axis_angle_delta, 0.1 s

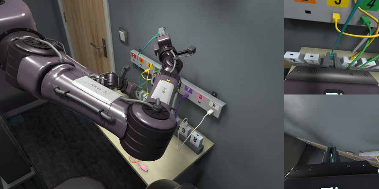R 576 -123 475, 54 82 22, 38 0 -93, 8. L 560 13 114, 81 0 -58, 0 -100 1, 11. Base. Camera 17 -689 796, 49 60 -63, 78 -63 0

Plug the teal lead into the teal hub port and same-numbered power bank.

right position: 0.2 0.0 -0.1; rotation: 0.16 0.99 0.01 0.1; gripper: 0.0
left position: -0.1 0.1 -1.3; rotation: 0.33 0.94 -0.08 1.5; gripper: 0.0
base: 0.0 0.0 0.0
